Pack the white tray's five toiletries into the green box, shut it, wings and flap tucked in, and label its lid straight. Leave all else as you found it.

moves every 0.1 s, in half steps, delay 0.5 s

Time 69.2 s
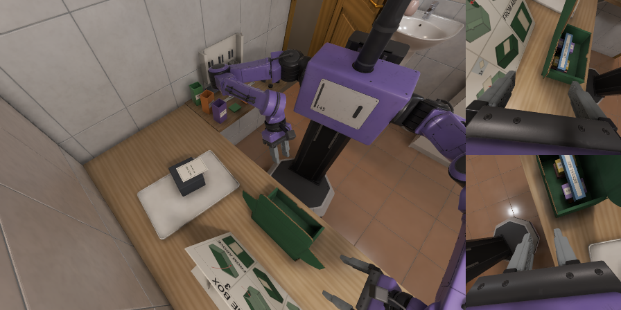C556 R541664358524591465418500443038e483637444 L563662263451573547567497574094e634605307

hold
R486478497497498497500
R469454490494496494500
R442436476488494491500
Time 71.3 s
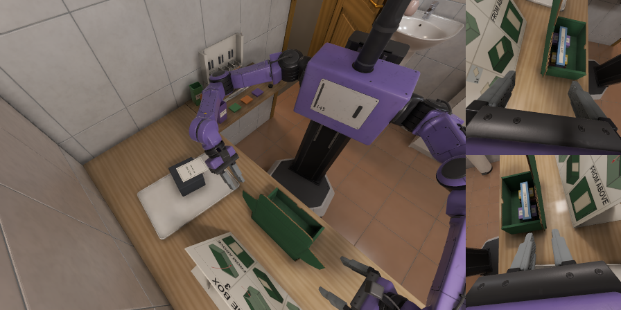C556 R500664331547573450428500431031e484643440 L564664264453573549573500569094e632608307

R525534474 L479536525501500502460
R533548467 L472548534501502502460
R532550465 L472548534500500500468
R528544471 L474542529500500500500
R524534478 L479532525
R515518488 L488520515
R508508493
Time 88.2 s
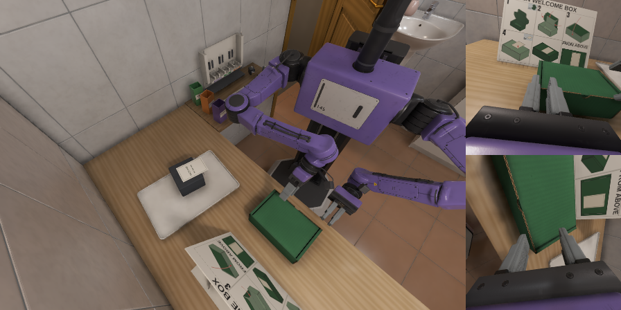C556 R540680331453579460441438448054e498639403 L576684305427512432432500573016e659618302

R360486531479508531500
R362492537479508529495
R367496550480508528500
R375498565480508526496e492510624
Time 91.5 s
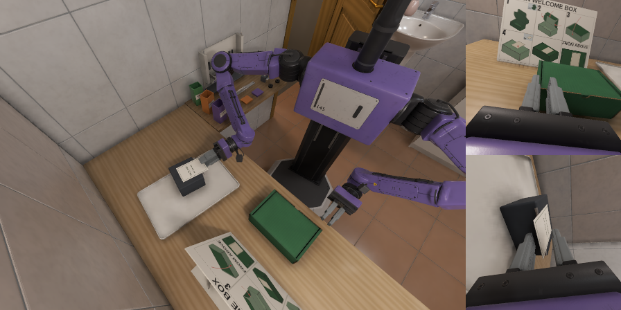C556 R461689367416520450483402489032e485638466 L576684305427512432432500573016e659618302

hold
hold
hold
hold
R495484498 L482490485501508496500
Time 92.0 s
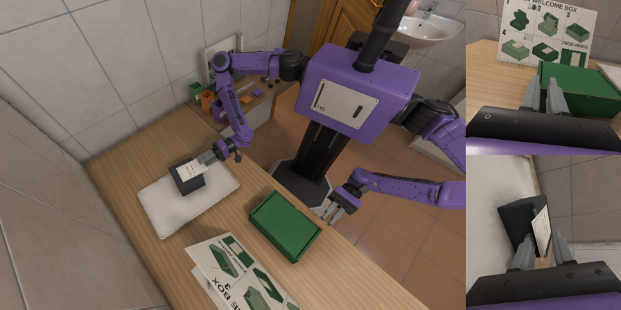C556 R461689367416521450482402489019e485638466 L576684305427512432432500573016e659618302

R492466496 L461478469499516492500
R487450494 L441462449500526487500
R484440491 L434450437500534483500
R483430489 L441442436501540480500
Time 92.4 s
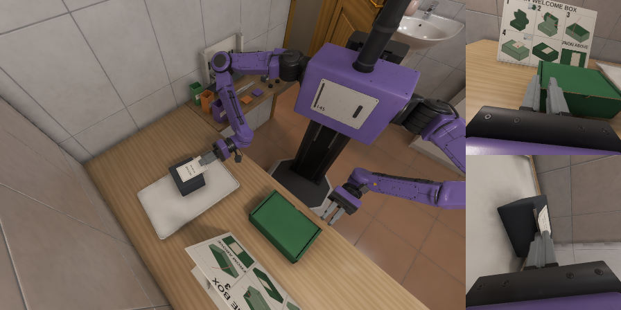C556 R461689367416521450482402489000e485638466 L576684305427512432432500573016e659618302

R486416486 L456438444501544478500
R506412475501498497500 L476442464501544478500
R533418461503496497500 L494446483501544478500
R569442443504494494500e486498450 L506458506500544477500
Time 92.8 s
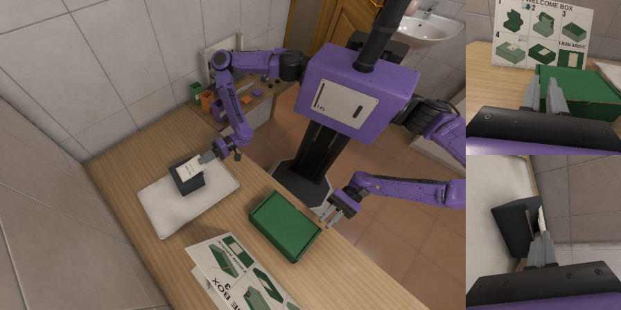C556 R459683367416521450482402489000e486636468 L570680300422515439439504579016e662609304

R597468433504492494500 L513468525500544477497
R616488426505492492500 L515482541500544477500
R623496423505492492500 L515492552501546478500
R626496425505492492500 L510502552501546478500
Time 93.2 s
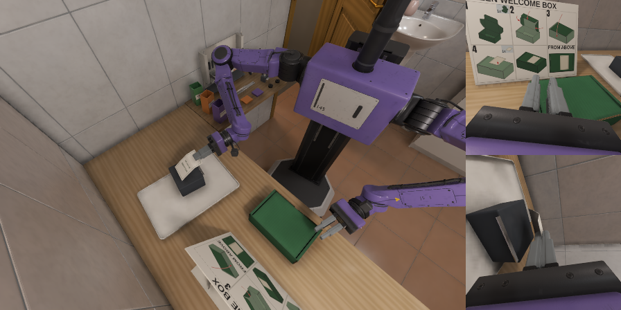C556 R458670364416521450482402489000e486632468 L562671291412525460461510591016e673599310

R628498424505490492500e502498370 L504512539500546477496
R626498425505490492500e511498371 L491520512500544477500
R626498425507490491500e521496369 L477528489500544477500
R624498425507490491500e531492369 L466530476501544478500
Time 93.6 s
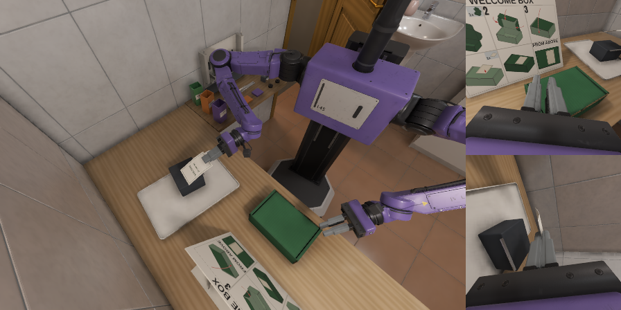C556 R474665353419526447479403485000e483633454 L564665296408536482486513598013e686601314

R626498425507490491500e544492369 L460532472501546480500
R626498425505490492500 L459532470500546481500
R627496426505490492500 L459530470500546481491
R627496426505490492500 L462530471500542481500
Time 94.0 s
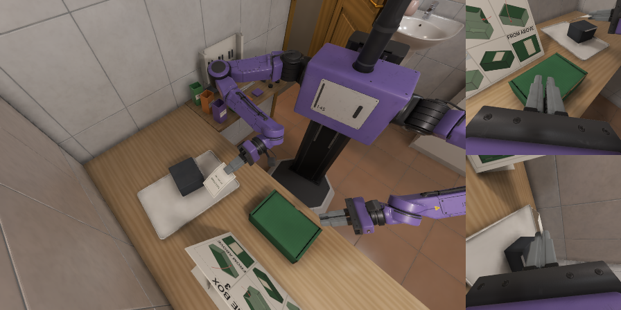C556 R495664340424531443475405481000e484632432 L564667301413548505513513598009e689615311

R623500428505490492500e574502399 L464526472500538483500
R611514436506492494500e571516415 L472522476501532485500
R594530447504492494500 L479516482500524487500
R560544466 L488510490499514492500
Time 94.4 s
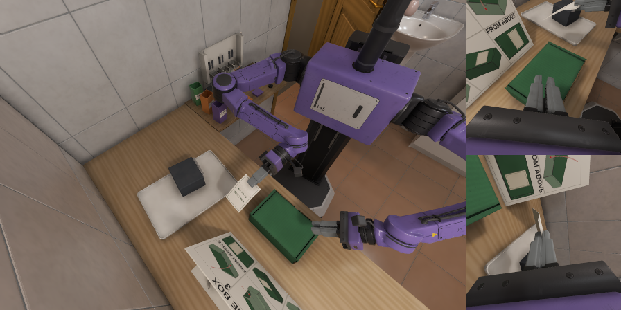C556 R516664328428537441472407476000e492630410 L558673296423558527539509592007e675618305

R530548483501496497500
R508536497 L498502501
hold
hold
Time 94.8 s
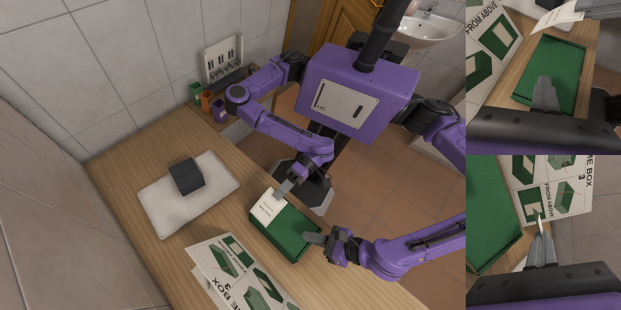C556 R535665316433542439469409471000e504631395 L552677291437565542559504581000e659620302

R500502500
hold
hold
R501512502
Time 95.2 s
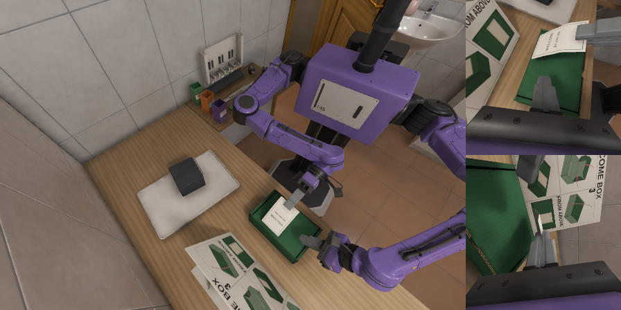C556 R541671313434544438468410470000e507635392 L551678290441567545562503578000e657620301

R504526505501500497500
R510534509503500497500
R513536512504498494500 L496500501
R516536515506498494500 L478504516
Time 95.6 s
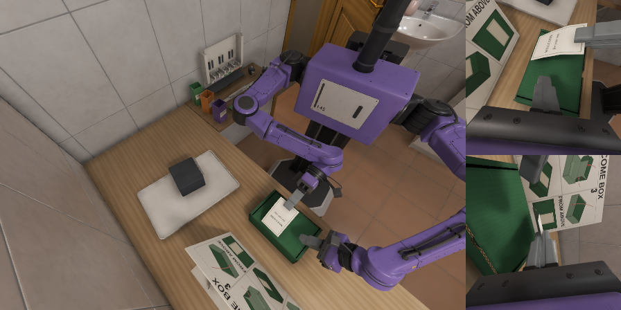C556 R541672313435544438468410470000e507636392 L551678290441567545562503578000e657620301

R516536515507500491500 L455510535
R514538514507500491500 L426518559e447508500
R510538511507500491500 L409522571
R507536508508500493500 L408526569501500502500
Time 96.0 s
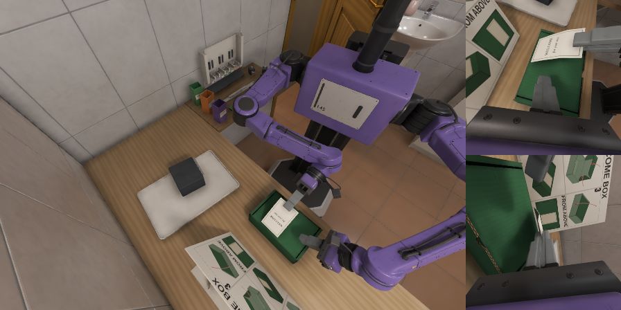C556 R542676314435545439467411469000e508638392 L551678290441567545562503578000e657620301

R505530507506500494500 L422530560
R504520505 L449534540
R503510501503500497500 L471534521
L490532508
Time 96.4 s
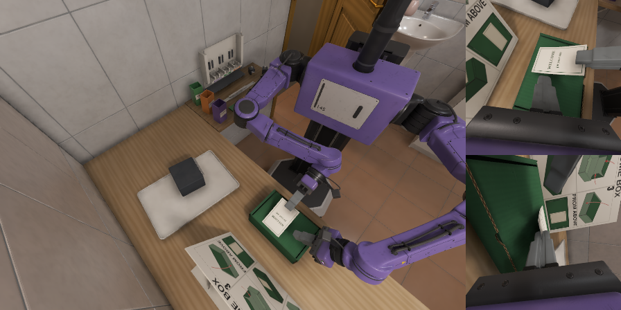C556 R544682316438550440463414466000e508641393 L543680296441567545562503578000e649620301

R500500500500500500510 L496526501
L500518500
hold
hold
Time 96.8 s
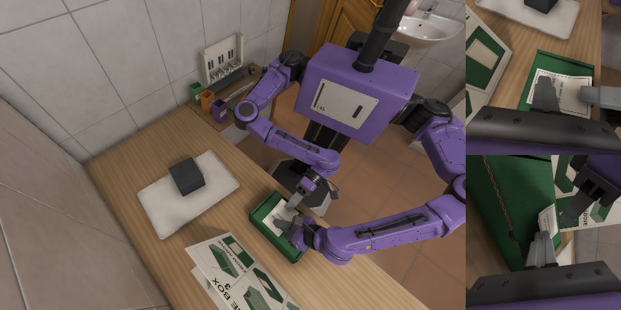C556 R545687317439554442461416463000e508644393 L531685306441566545562503578000e640623302

R500500500
R509494507e501498497
R519484517e505488492
R529474526e507480489
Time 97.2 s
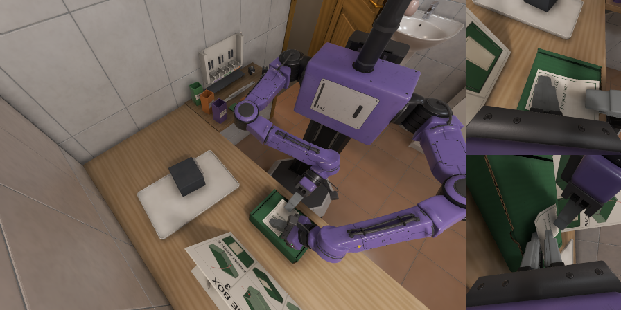C556 R545687317439554442461416463010e508644393 L530688306440566545562503578000e639624303

R532468529
R532454531
R533440533 L503506501499500498510
R532430531 L508492505499500498507
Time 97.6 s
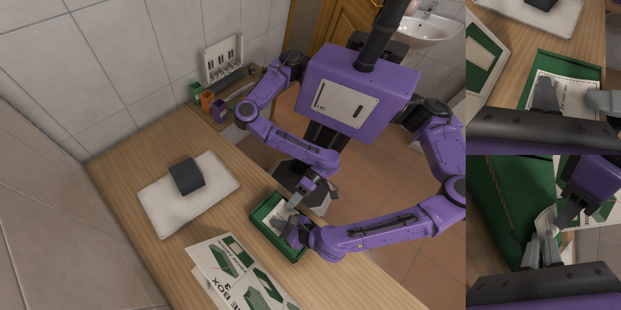C556 R546686318440554442461416463010e509643393 L530688306439566545562503578000e639624303

R530428530 L518476515499500498522
R526436525 L536468534e549472495
R522448520 L553472551498500501507
R513468512 L554492550
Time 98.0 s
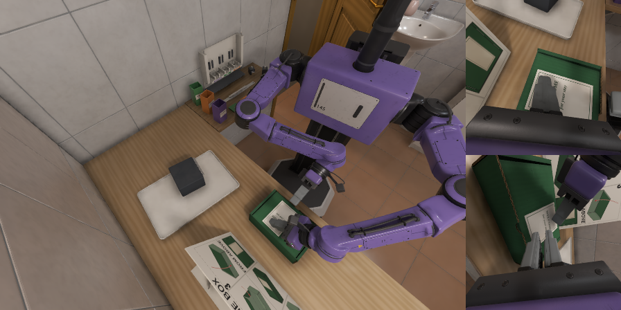C556 R551680323440554442461416463010e510637391 L530688306440566545562503578000e639624303

R506484506 L542510540
L525524523
L510528511
L503526503
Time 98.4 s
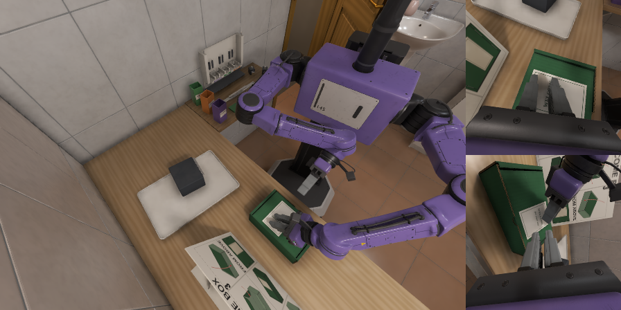C556 R556669328440554442461416463010e511627388 L534685309440566545562503579028e646620302

L501522502
hold
L498506501
L485494501
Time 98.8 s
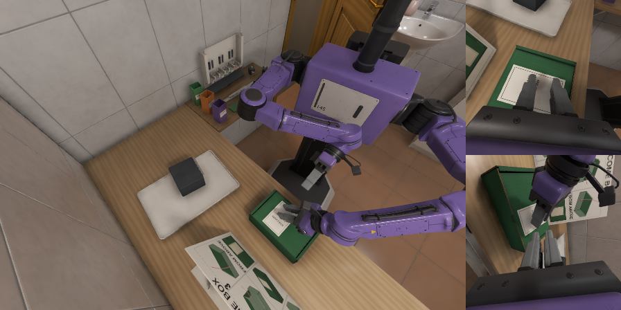C556 R557666329440554442461416462010e512625388 L540686316439566544562504579028e651619301

L472482504
L460484506
L458494507
L468510505
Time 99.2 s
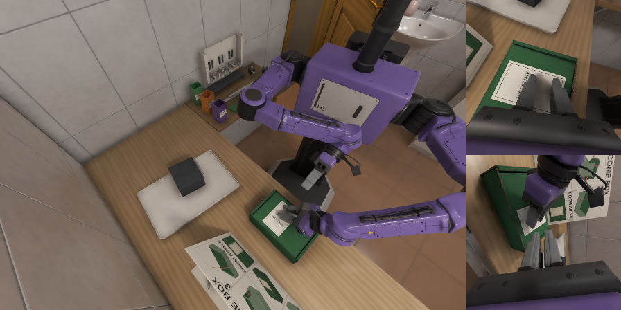C556 R557666329439554442461416463010e512625388 L541689316439566544562504579028e651621301

L482518502500500500500
L494516500
L502508499
L508494493
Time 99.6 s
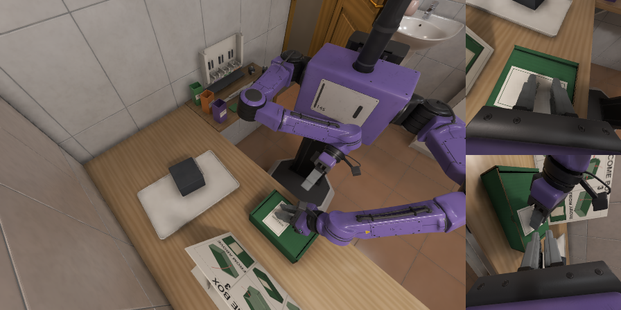C556 R557666329439554442461416463010e512625388 L536687317440566545562503578028e646620302

L517482483e520498497
L532478465
L545484454
L544500456
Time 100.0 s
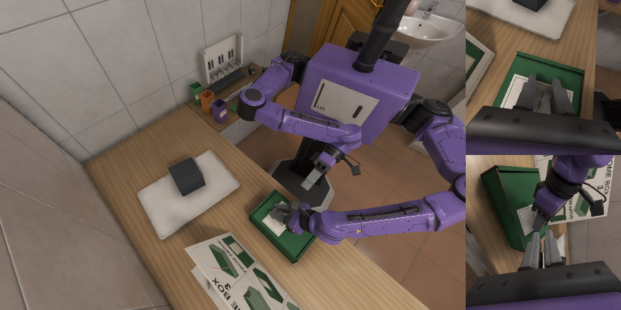C556 R557666329439554442461416463010e512625388 L533689317440566545562503578028e643621302

L531514468
L515522484
L506522494
L501514497
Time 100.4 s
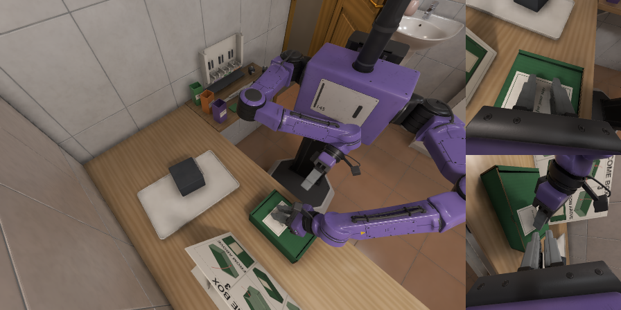C556 R557666329440554442460416463010e512625388 L536686314440566545562503578028e648620302

hold
hold
hold
hold
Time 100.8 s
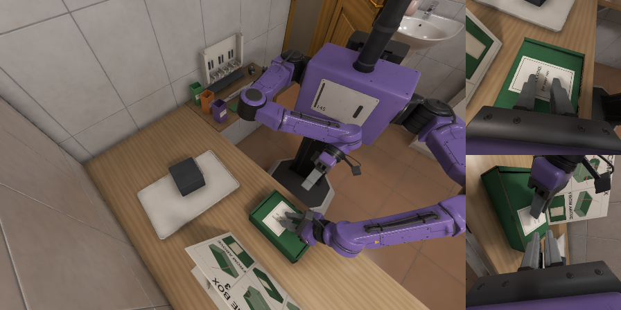C556 R557666329439554442461416463010e512625388 L541688308440566545562503578028e651622301

hold
R506488504500500500511 L502486499
R512476510500500500528 L507462495499500498514
R521460518 L520430484e529468502
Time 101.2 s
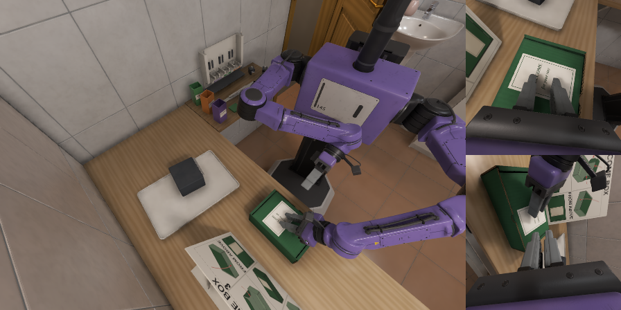C556 R557666329439554442461416463010e512625388 L541689308440566545562504578028e651622301

R526450525500500500513e518442496 L539410473500500500525e548464504
R529446528e520432497 L551404465e558466507
R526450525500500500508e522432501 L554410461500500500506e556468507
R522460520e520444501 L545426467
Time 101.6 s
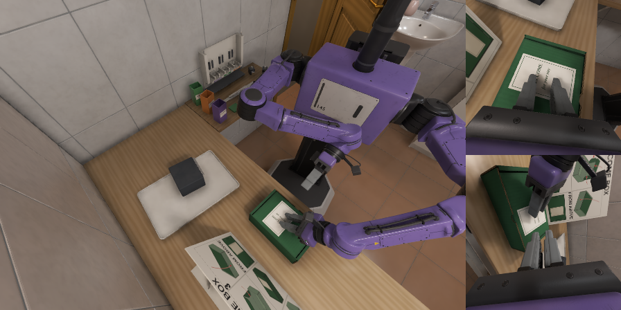C556 R558665329439554442461416463027e512623388 L542688308440566545562503578028e651621301

R514470516e516456503 L535444473
R509480512 L522466484
hold
hold
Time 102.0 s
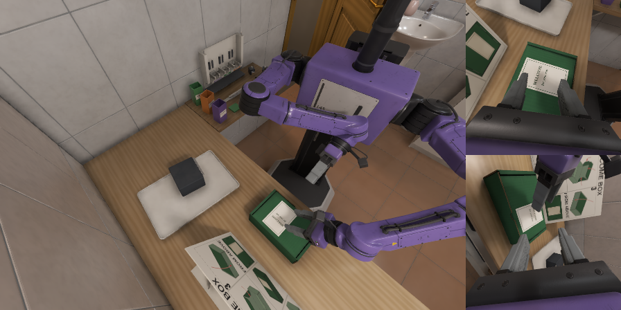C556 R562657333440554442461416463060e515613387 L548674304440566544562504579060e660615302

hold
hold
hold
hold
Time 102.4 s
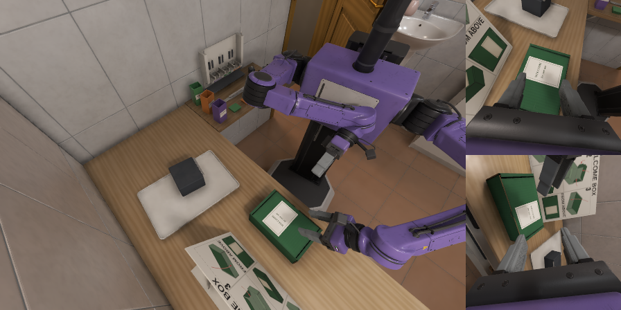C556 R564652336440554442461416463060e517608388 L553665299440566544562503579060e664613303

hold
hold
hold
hold
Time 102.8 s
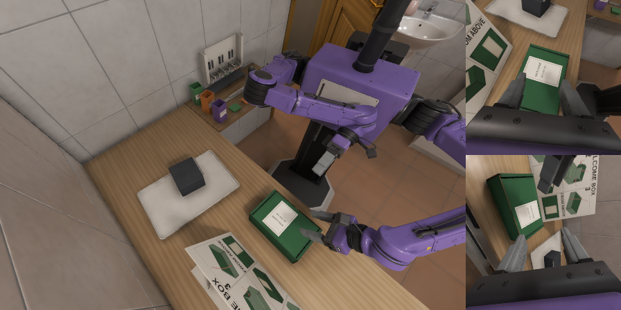C556 R564652336440554442461416463060e517608388 L553665299440566545562503578060e664613303

hold
hold
hold
hold
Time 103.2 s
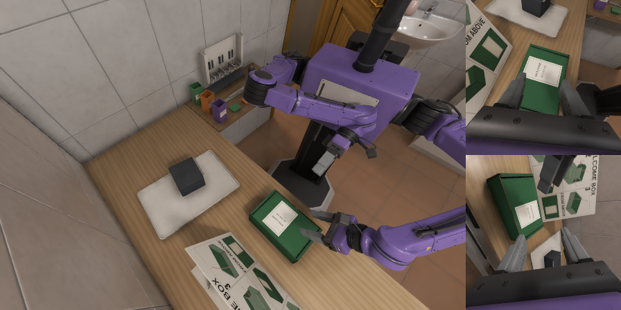C556 R564652336440554442461416463060e517608388 L553665299440566545562503578060e664613303

hold
R500500500
done
